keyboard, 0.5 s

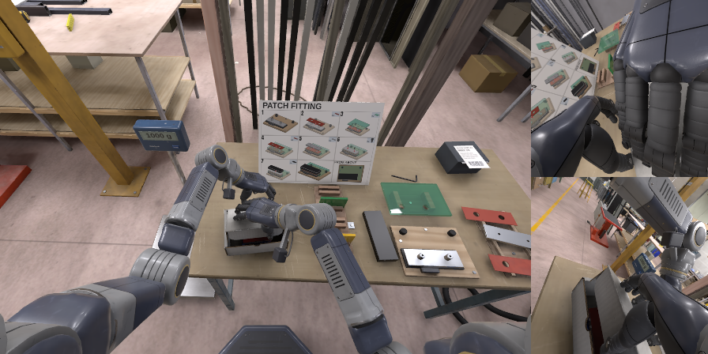R -34 642 314, -20 97 12, -85 -23 48, 96, tips 12 -8 124, 21 107 124, 4 106 125, -12 107 121, -28 105 102. L -26 680 415, 2 99 -13, -97 -1 -25, 62, tips 15 -8 124, 25 -86 126, 7 -84 126, -10 -40 66, -21 -39 59. Base. Head 0 52. Camera 1561, 0 79 61, 100 0 0

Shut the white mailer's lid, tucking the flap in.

R> f6 s5 i6 e3 l11 thumb 1 -3 -1 index -1 -1 0 L> thumb 0 -1 0 index -1 1 -1
